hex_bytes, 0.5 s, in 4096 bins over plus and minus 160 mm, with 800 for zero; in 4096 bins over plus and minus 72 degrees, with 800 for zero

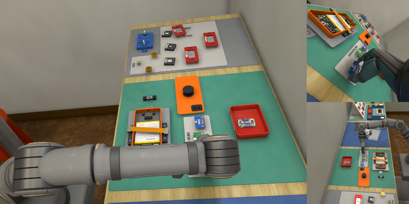R 47 588 367, -1 100 1, 2 -1 100, 28, tips 12 12 105, 12 68 106, 5 36 60. Camera 611, -10 70 71, 99 14 0

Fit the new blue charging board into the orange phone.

80180677A800800800B0F800800800800800800800800800
